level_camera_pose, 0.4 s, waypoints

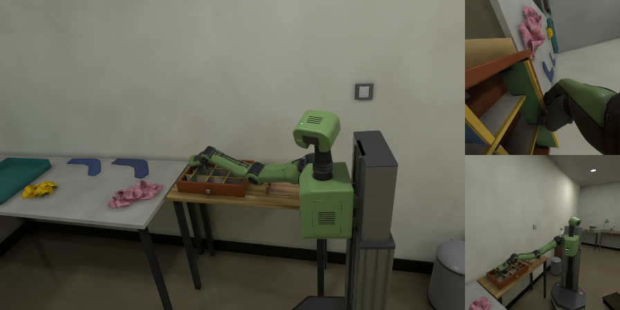R -313 985 1705, 7 77 64, -97 -9 22, 0, tips 14 40 123, 23 54 125, 6 55 124, -10 36 64. Base. Camera 1068, -6 48 88, 99 12 0
R422746676507577564403491522000t500500500i500500500m500500500r500500500 B500500500

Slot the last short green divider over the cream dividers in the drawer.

R422748677507577563403491522000t504517493i499492497m499492496
